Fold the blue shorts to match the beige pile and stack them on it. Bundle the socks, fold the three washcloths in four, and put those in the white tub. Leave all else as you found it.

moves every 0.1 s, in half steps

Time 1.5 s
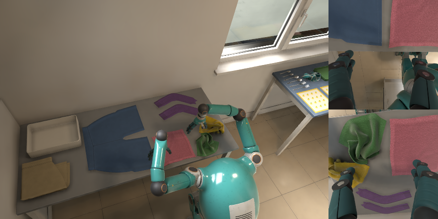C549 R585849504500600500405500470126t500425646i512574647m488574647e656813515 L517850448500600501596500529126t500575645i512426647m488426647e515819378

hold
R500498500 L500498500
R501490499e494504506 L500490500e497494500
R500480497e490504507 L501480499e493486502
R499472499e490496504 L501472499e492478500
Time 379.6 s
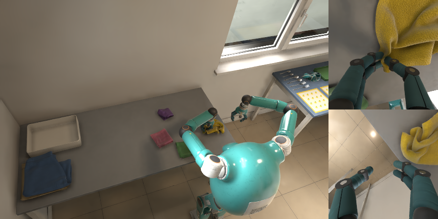C549 R671858541500600500405500531045t500468645i512531647m488530647e740792512 L610879528499600506599502487000t500511645i512493647m488493647e558817473

L489486466505504498500
L490490465505504498500
L491492463503506497500
L491494463503506497500
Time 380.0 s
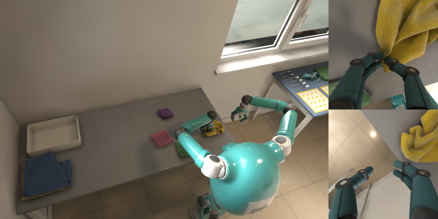C549 R671858541500600500405500531045t500468645i512531647m488530647e740792512 L608877520501599510599501484000t500511645i512493647m488494647e549816469

L491496463503504497500
L489496462505504498500
L489498462505504498500
L489500462503506497500
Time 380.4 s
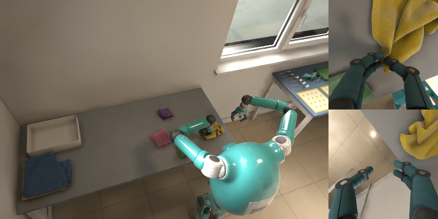C549 R671858541500600500405500531045t500468645i512531647m488530647e740792512 L606876512503599514598500481000t500511645i512493647m488494647e542817464

L489502462503506497500
L488500464504506500500
L488502464504506500500
L489502466503504499500
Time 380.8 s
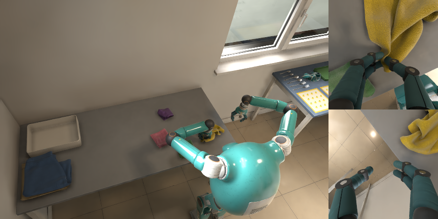C549 R671858541500600500405500531045t500468645i512531647m488530647e740792512 L603876505504598517597500477000t500510645i512493647m488494647e536817459

L490502469503504499500
L491502476503504499500
L495502482503504499500
L497502492
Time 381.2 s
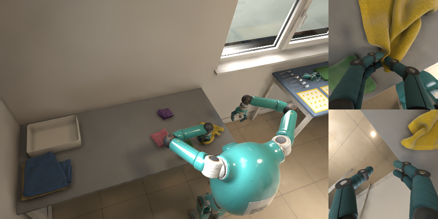C549 R671858541500600500405500531045t500468645i512531647m488530647e740792512 L602877500505598520597500474000t500510645i512493647m488494647e532818455

hold
L500500500
hold
hold
L500490504
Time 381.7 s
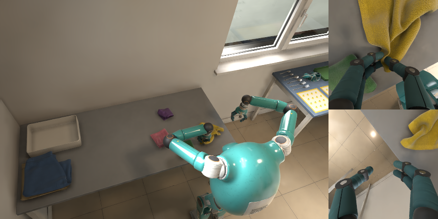C549 R671858541500600500405500531045t500468645i512531647m488530647e740792512 L601877500505598520597500474000t500510645i512493647m488494647e532818455

L501478512
L501468518497502501500
L502460521496504500500
L504452524496504500500
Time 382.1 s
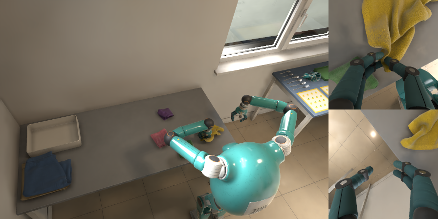C549 R671858541500600500405500531045t500468645i512531647m488530647e740792512 L602869504505598518596500472000t500510645i512493647m488494647e533814457

L505448527497504501500
L504448528497504503500
L505448527495504502500
L507448528496504500500
